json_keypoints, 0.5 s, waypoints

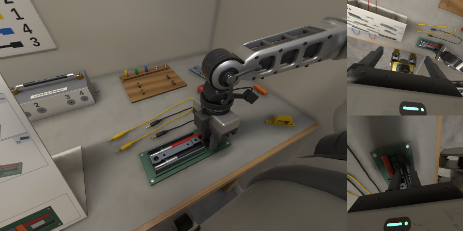R 254 -239 25, -12 1 -99, -99 6 12, 23. L 335 70 394, 0 0 -100, 0 -100 0, 110. Base. Head -30 47. Camera 109 -40 375, 59 -34 -73, -50 -86 0
{"right": {"points": [268.5, -240.7, 144.6, 275.5, -240.5, 22.9, 233.1, -237.9, 28.0]}, "left": {"points": [334.4, 69.7, 514.2, 334.6, 4.5, 394.2, 334.4, 134.5, 394.1]}, "base": [0.0, 0.0, 0.000], "head": [-0.528, 0.822]}

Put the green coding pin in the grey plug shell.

{"right": {"points": [299.9, -241.3, 193.9, 310.6, -239.1, 72.2, 265.8, -231.1, 77.0]}, "left": {"points": [334.4, 70.0, 514.0, 334.6, 4.8, 394.1, 334.4, 134.8, 394.0]}, "head": [-0.528, 0.821]}
